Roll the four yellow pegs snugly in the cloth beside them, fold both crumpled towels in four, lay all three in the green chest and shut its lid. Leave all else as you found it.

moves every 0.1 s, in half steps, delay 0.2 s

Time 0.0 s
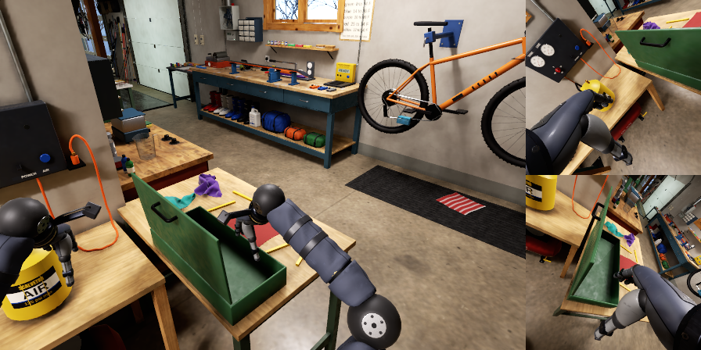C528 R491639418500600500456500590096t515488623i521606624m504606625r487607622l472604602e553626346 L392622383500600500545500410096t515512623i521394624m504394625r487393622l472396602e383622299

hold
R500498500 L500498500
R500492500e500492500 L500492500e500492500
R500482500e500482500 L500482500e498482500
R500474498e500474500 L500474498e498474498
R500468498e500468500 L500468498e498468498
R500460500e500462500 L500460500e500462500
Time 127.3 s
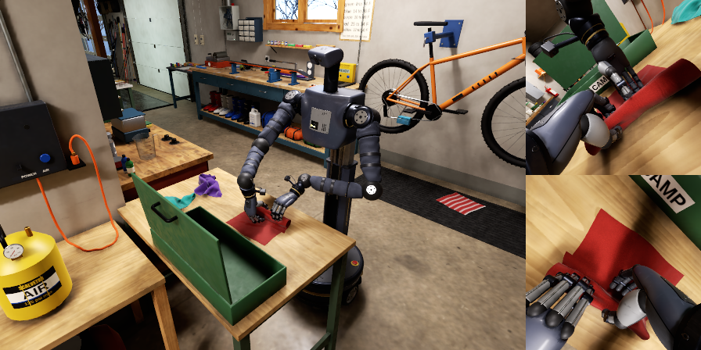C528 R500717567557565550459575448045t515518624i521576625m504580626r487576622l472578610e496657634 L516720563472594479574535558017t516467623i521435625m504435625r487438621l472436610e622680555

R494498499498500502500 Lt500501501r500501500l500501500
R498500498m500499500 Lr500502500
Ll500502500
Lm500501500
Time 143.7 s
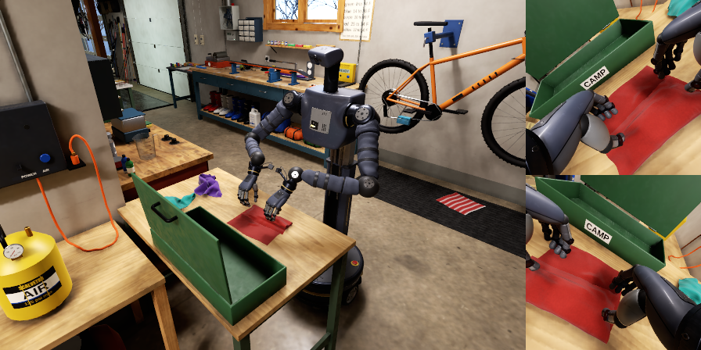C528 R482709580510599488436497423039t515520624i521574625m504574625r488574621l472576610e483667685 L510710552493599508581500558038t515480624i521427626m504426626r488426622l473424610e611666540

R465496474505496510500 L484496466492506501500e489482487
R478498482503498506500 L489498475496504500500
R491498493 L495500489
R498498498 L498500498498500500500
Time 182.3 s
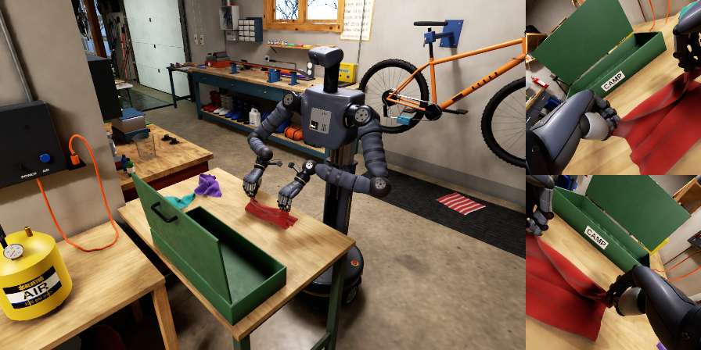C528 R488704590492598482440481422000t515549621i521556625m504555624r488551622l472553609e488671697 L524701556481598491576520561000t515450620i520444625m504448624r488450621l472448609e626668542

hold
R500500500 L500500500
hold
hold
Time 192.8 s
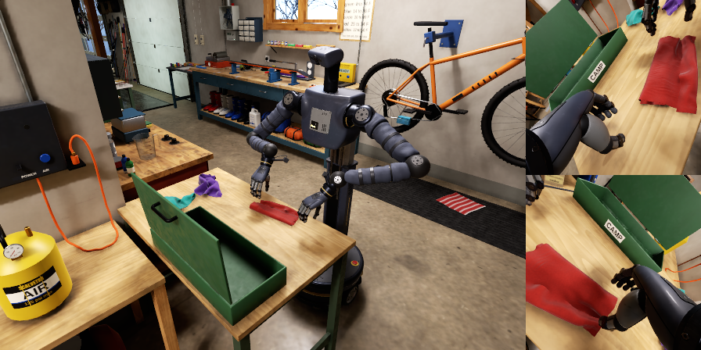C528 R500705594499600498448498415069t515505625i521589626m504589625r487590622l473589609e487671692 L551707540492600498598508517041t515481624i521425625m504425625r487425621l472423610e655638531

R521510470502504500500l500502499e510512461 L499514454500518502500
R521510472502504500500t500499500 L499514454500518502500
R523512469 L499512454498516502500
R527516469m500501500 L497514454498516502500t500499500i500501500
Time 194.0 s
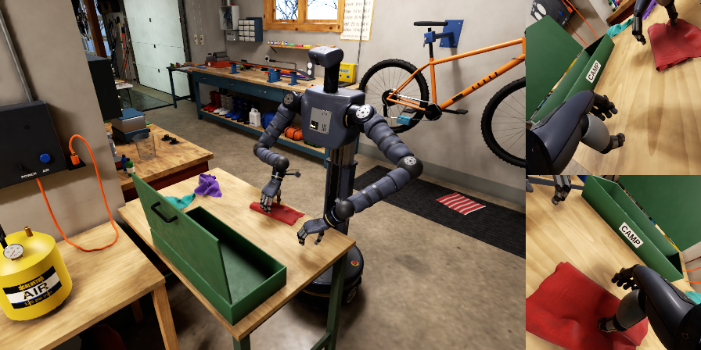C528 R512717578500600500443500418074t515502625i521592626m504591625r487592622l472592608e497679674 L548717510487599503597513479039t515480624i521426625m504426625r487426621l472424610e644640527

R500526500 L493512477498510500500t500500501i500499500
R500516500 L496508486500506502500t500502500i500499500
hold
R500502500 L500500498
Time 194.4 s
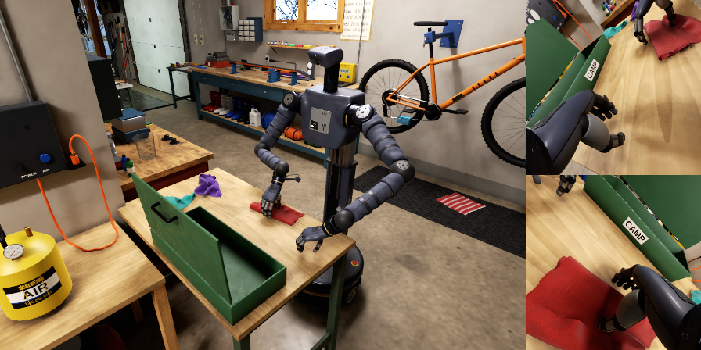C528 R512723578500600500444500417074t515502625i521592626m504591625r487592622l472592608e498680675 L546720505487599504595514472038t515480625i521427625m504427625r487426621l472424610e638644527

hold
hold
R502498502t500502500i500498500m500498500r500498500l500499500
R502498502500498500500t500504500i500499500m500499500r500495500l500496501
Rt500502500i500498500m500497500r500497500l500498501
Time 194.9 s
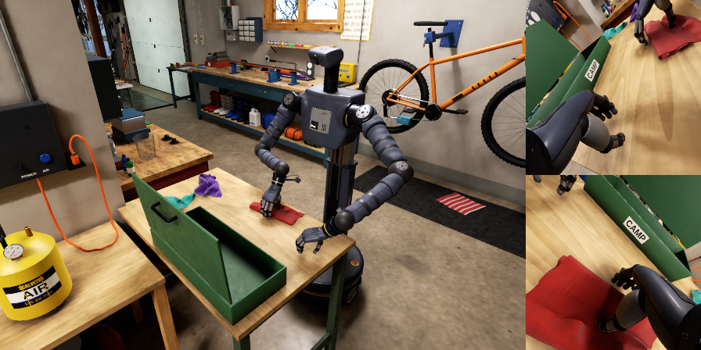C528 R512723578500600500444500417073t515503625i521591626m504591625r487591622l473590609e499680675 L546720504487599504595514472038t515480624i521427625m504427625r487426621l472424610e638644527

Rt500502500i500499500m500499500r500495500l500499500
Rt500505500i500497500m500498500l500500499
Rt500501500i500501500m500499500r500498500l500500499
Rt500505500i500498500m500498500r500498500l499501499
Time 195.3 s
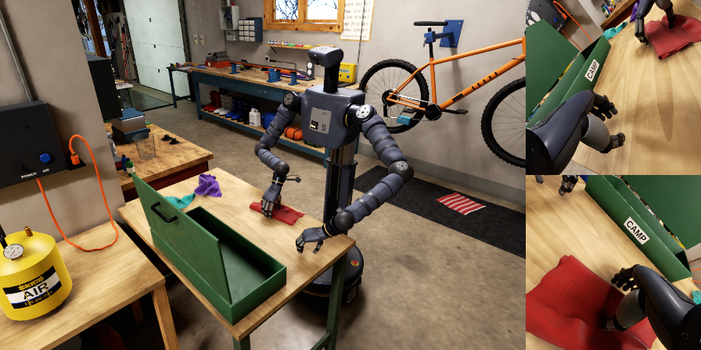C528 R512723578500600500444500417068t515506625i521589626m504589625r487586622l473585610e498680675 L546720504487599504595514472038t515480624i521427625m504427625r487426621l472424610e638644527

Rt499501500i500498500m500497500r500501500l499504499
Rt500503500i500499500m500499500r500498500l499502499
Rt500505500i500498500m500498500r500497500l499501498
Rt500500499i500501500m500499500r500497500
Rt500504500i500498500m500498500r500498500l499499499
Rt500498500i500498500m500498500r500502500l500503499
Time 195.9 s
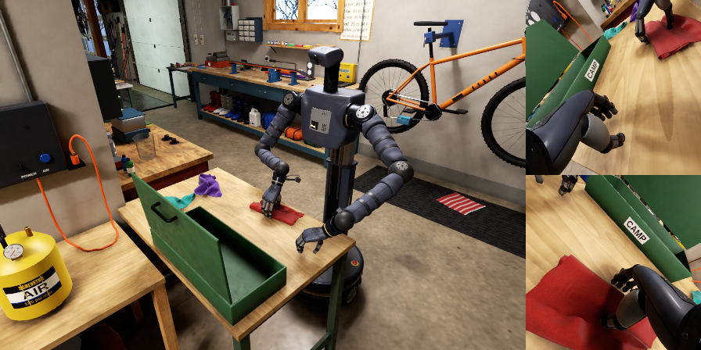C528 R512723578500600500444500417060t515511625i521587626m504586626r487583622l473583610e498680675 L546720504487599504595514472038t515480624i521427625m504427625r487426621l472424610e638644527

Rt500504500i500499500m500499500r500499500l500499500
Rt500506500i500499500m500498500r500498500
Rt500501500i500496500m500497500r500499500l500499500
hold
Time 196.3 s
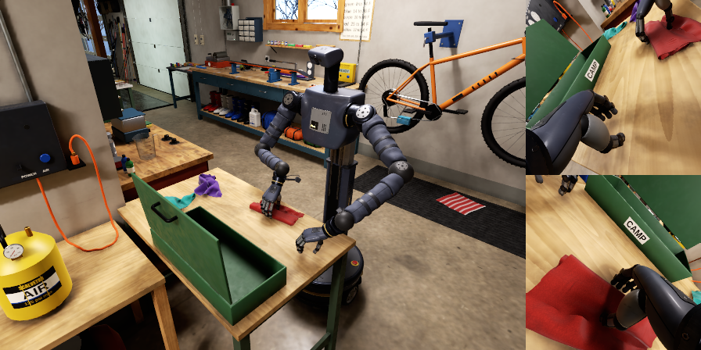C528 R512723578500600500444500417055t515514624i521585626m504584626r487582622l472583609e498680675 L546720504487599504595514472038t515480624i521427625m504427625r487426621l472424610e638644527

Rt500501500i500501500m500499500r500498500l500498500
Rt500507500i500499500m500499500r500497500l500497500
hold
Rr500498500
Rm500498500r500497500l500499500
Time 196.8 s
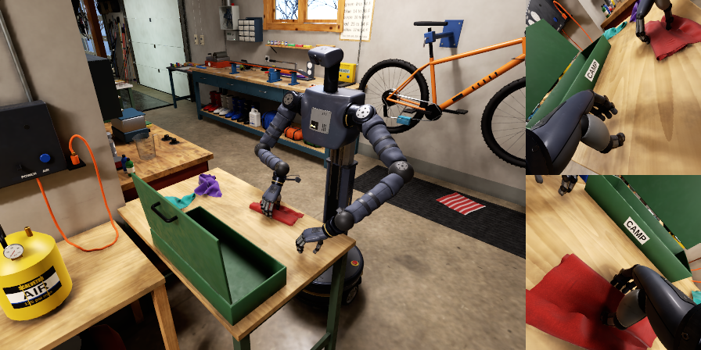C528 R512723578500600500444500417052t515515625i521583626m504582626r487580622l472581609e498680675 L546720504487599504595514472038t515480624i521427625m504427625r487426621l472424610e638644527

Rt500503500
Rt500502500l500499500
Ri500500499
hold
Rt500502500m500499500
Rt500500499i500501501m500500499r500500499l500501500
Rt500497500i500501501m500502500r500503500l500505500
R500502500498502502500t500492500i500504501m500506500r500509500l501507501
Rt500492500i500504500l500509500
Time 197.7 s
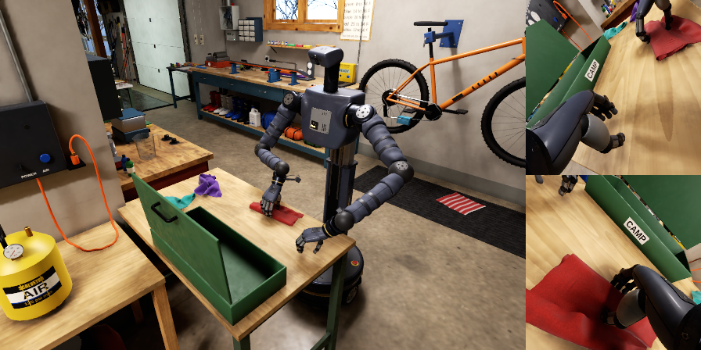C528 R512723578500600500444500417053t515514624i521584625m504582625r487579622l472580609e498680675 L546720504487599504595514472038t515480624i521427625m504427625r487426621l472424610e638644527

R500500500500500500500
hold
hold
Rt500498500i500502500m500502500r500502500l500502499
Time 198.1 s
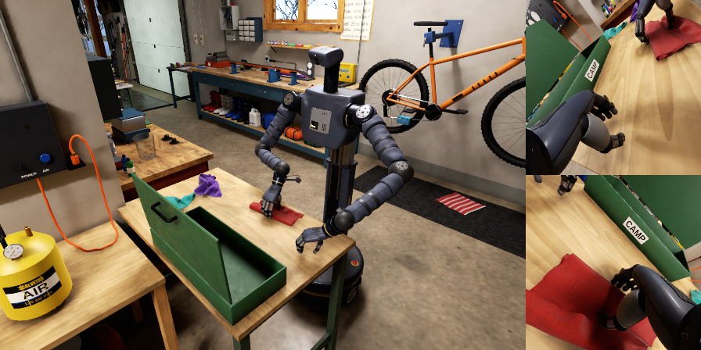C528 R512723578500600500444500417066t515506624i521588626m504587626r487588622l472590609e499680675 L546720504487599504595514472038t515480624i521427625m504427625r487426621l472424610e638644527

hold
R500500500t500498500m500502500
hold
R500502500
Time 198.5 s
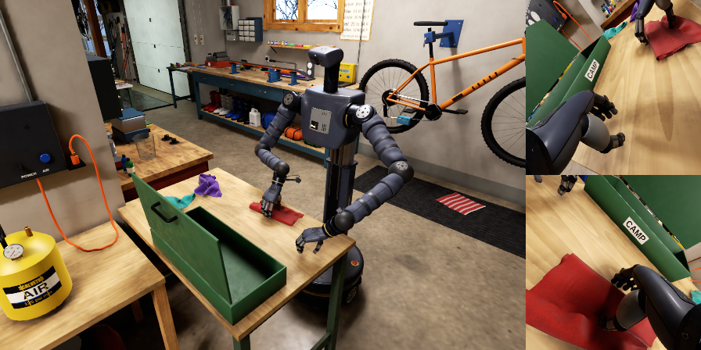C528 R512723578500600500444500417070t515504624i521590626m504589626r487590622l473588609e499680675 L546720504487599504595514472038t515480624i521427625m504427625r487426621l472424610e638644527

hold
R500504500
R500504500
hold
hold
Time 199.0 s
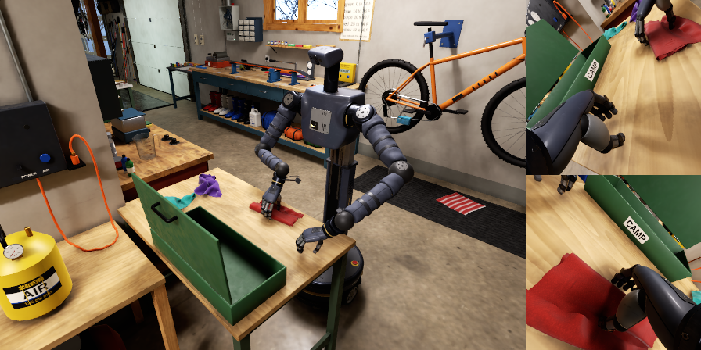C528 R512724578500600500444500417070t515504624i521589626m504589626r487589622l473588610e499680675 L546720504487599504595514472038t515480624i521427625m504427625r487426621l472424610e638644527

Rt500502500i500498500m500498500r500498500l499502499
Rt500505500i500499500m500499500
Rt500502500i500498500m500498500
Rt500504500
Rt500501500i500497500m500497500r500498500l500501499
Rt500504500i500499500m500499500r500495500l500499499
Rt500501500i500498500m500497500r500497500l499501499
Rt500503500i500499500m500499500r500496500l499499499
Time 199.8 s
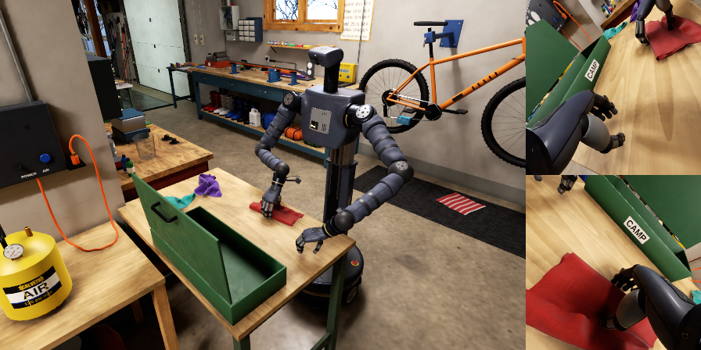C528 R512724578500600500444500417063t515509624i521586626m504586626r487586622l474584610e499680675 L546720504487599504595514472038t515480624i521427625m504427625r487426621l472424610e638644527

Rt500505500i500497500m500498500r500497500l499500498
Rt500506500r500497500l499500498
Rt500505500i500497500m500498500r500497500l499500498
Rt500505500i500497500m500497500r500497500l500499499
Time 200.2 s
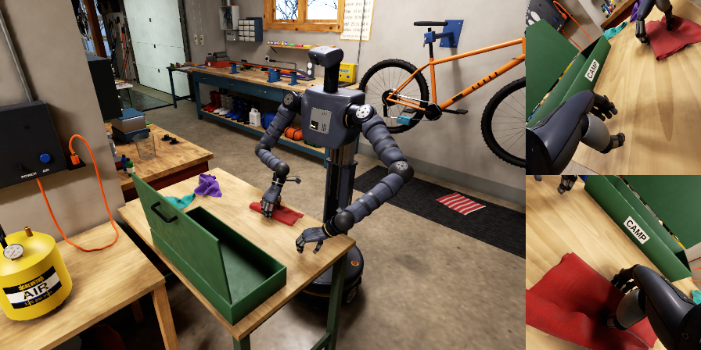C528 R512724578500600500444500417056t515513625i521584626m504584626r487582622l473582610e499680675 L546720504487599504595514472038t515480624i521427625m504427625r487426621l472424610e638644527

Ri500497500r500496500l500498500
Rt500505499m500497499l500497500
Ri500497499m500497499r500496500
hold
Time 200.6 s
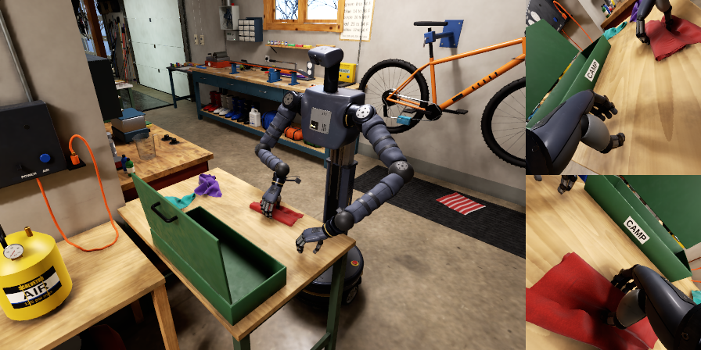C528 R512724578500600500444500417053t516514624i521582626m504581625r487579622l472579609e499680675 L546720504487599504595514472038t515480624i521427625m504427625r487426621l472424610e638644527

Ri500497500l500499500
hold
Rt500505500m500499500
Rt500504500i500498500
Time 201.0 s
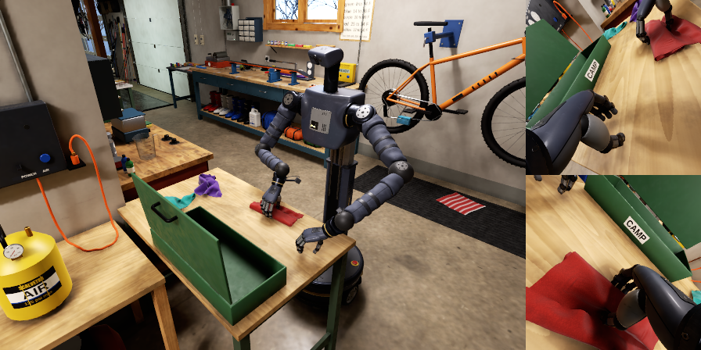C528 R512724578500600500444500417053t516514624i521582625m504581625r487578622l472578609e499680675 L546720504487599504595514472038t515480624i521427625m504427625r487426621l472424610e638644527

hold
Rt500503500
Rt500505500
R502500502t500506500i500497500
Rt500507500m500498500
Rt500507499
hold
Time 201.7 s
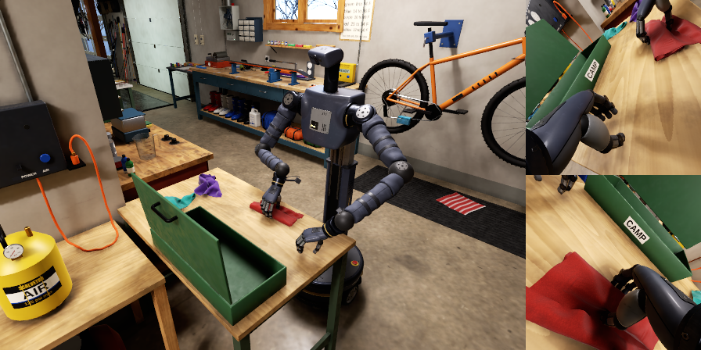C528 R512724578500600500444500417053t516514625i521582625m504580625r487578622l472578609e499681675 L546720504487599504595514472038t515480624i521427625m504427625r487426621l472424610e638644527

R500498500
R500494500
R500492500
R500494500l500499500
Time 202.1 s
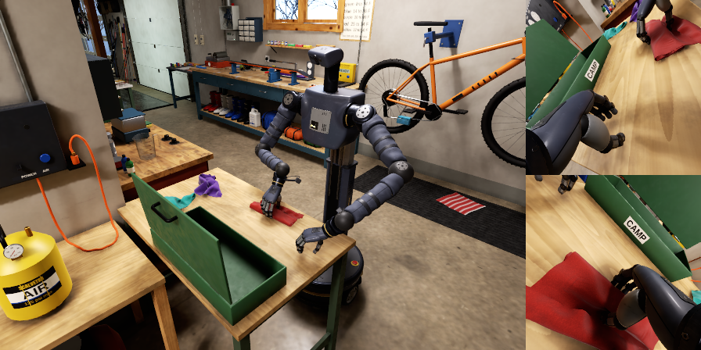C528 R512724578500600500444500417052t516514624i521582626m504580625r487578622l472578609e499680675 L546720504487599504595514472038t515480624i521427625m504427625r487426621l472424610e638644527

R500498502r501497499
R500496500i500496500
R500496500t500506500e492494497
R500494500m500498500r500498500e492494497
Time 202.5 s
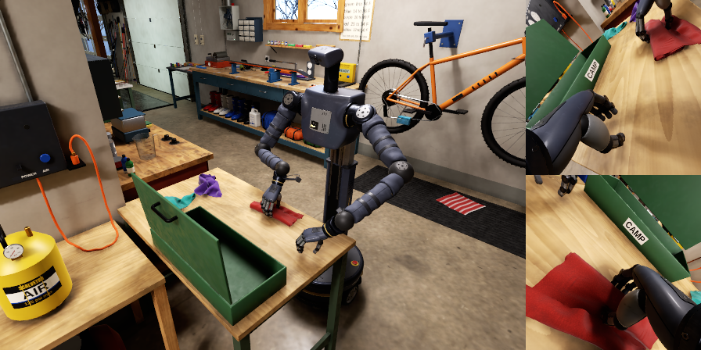C528 R512722578500600500444500417050t516515624i521581626m504580625r487577622l472577609e499680675 L546720504487599504595514472038t515480624i521427625m504427625r487426621l472424610e638644527

R500494502r500498500l500499500
R500494502t500505500i500496500m500498500r500498500l500498500
R500494500t500505500m500498500r500497500
R500494500t500504500i500496500m500497500r500497500l500498500
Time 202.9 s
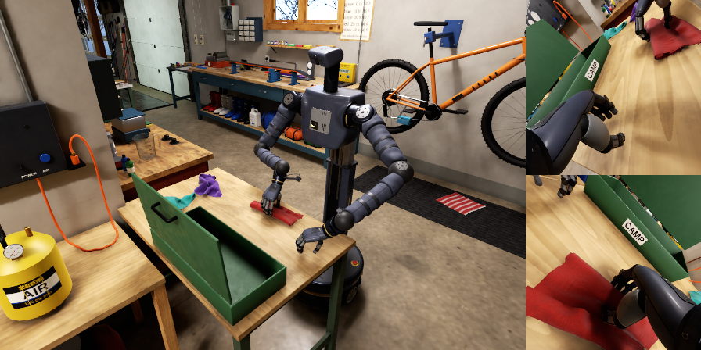C528 R512721578500600500444500417046t516518624i521579626m504578625r488575622l472577609e497679675 L546720504487599504595514472038t515480624i521427625m504427625r487426621l472424610e638644527

R500494500t500504499i500497499m500497499r500497500l500497500
R500494500t500504499i500497499m500497500r500497500l500497500
Ri500497500m500497500r500497500l500497500
hold
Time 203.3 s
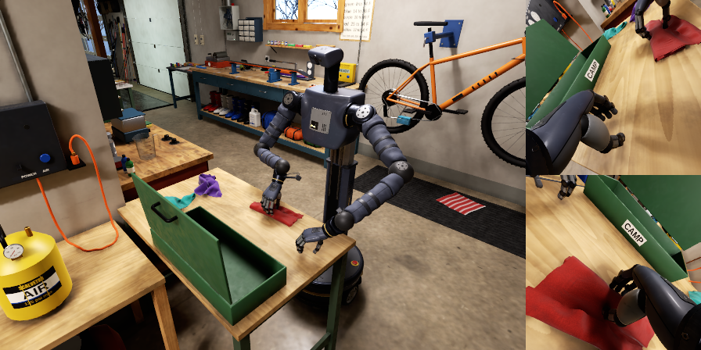C528 R512720578500600500444500417036t516524624i521574625m504575625r488572621l472574609e497679675 L546720504487599504595514472038t515480624i521427625m504427625r487426621l472424610e638644527

Rt500502500i500498500m500498500l500498500
Rm500498500r500498500
Rt499502500i500498500l500498500
Rt499502500m500498500r500498500
Ri500498500l500498500
Rt500502500m500498500r500498500
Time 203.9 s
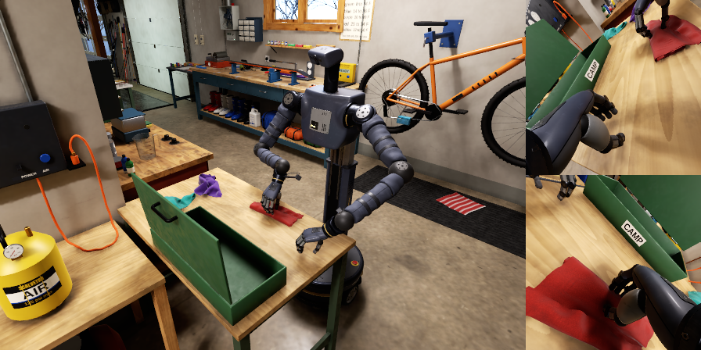C528 R512719578500600500444500417026t515529623i521570625m504570625r488567621l472569609e497679674 L546720504487599504595514472038t515480624i521427625m504427625r487426621l472424610e638644527

Rt500502500i500498500l501498500
Rt500502500m500498500r500498500
Rt500502500i500498500l500498500
Rt500502500m500498500r500498500l500498500
Rl500498500
Rt500500501i500499500r500498500l500498500
Rt500499500
Rm500499500r500498500l500499500
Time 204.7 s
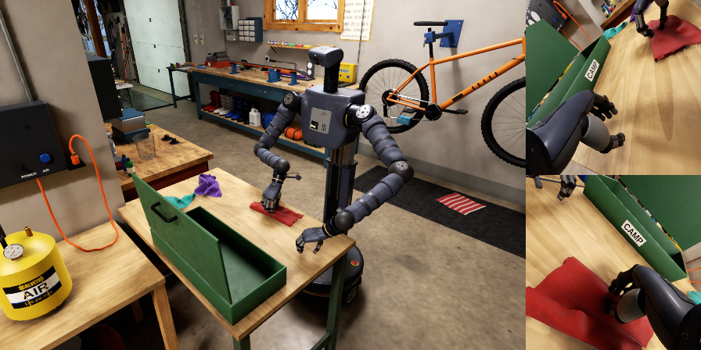C528 R512719578500600500444500417021t515531624i521567625m504567625r488563621l472565609e497679674 L546720504487599504595514472038t515480624i521427625m504427625r487426621l472424610e638644527

Rt500499500l500499500
Rl500499500
R498496500498500500500t500498500i500501500m500501500r500502500l500501500
R498494500496500502500t500496500i500502500m500502500r500505500l500505500
Rt500487500i500510500m500510500r500510500l500513501
R500498502m500510500r500511500l500513500
Ri500507500r500511500l500510500
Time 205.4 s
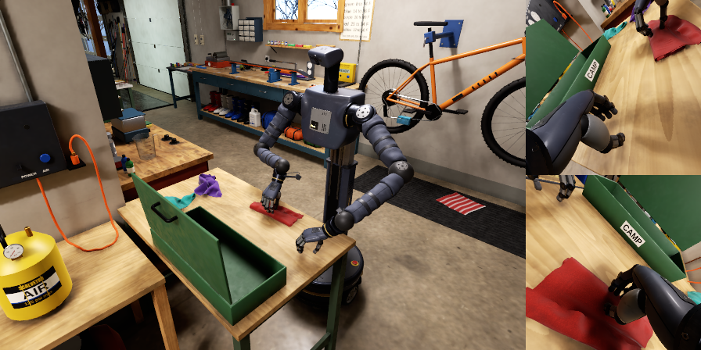C528 R512719578499600498444498417029t515525624i521570625m504569625r488567621l472570610e497679675 L546720504487599504595514472038t515480624i521427625m504427625r487426621l472424610e638644527

hold
hold
Rt500497500i500502500m500502500r500503500l500502500
Rt500494500i500506500m500506500r500505500l500505500
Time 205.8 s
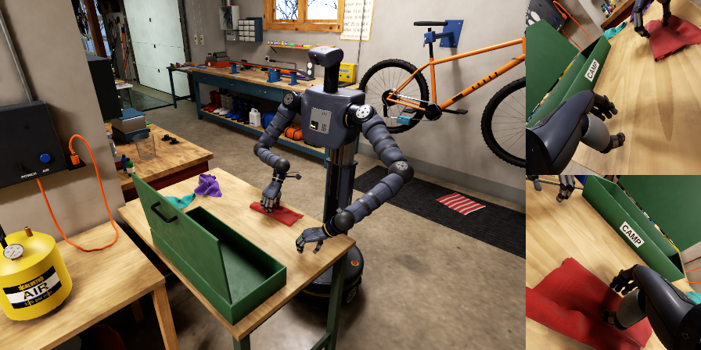C528 R512719578499600498444498417045t515517624i521577625m504577625r488578621l472580610e497679675 L546720504487599504595514472038t515480624i521427625m504427625r487426621l472424610e638644527

Ri500505500
hold
hold
hold
